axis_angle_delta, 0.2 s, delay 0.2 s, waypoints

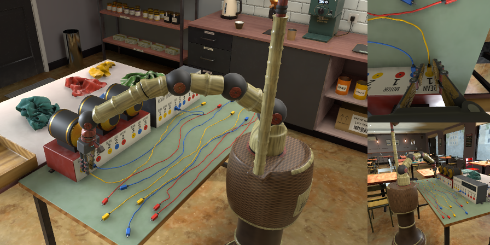R 662 553 83, 18 1 -98, -7 100 0, 25. Base. Camera -507 1333 1135, 53 -68 -51, -78 -62 1

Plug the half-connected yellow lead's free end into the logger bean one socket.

position: -1.3 -7.0 2.2; rotation: -0.04 0.02 -1.00 8.4
base: 0.0 0.0 0.0
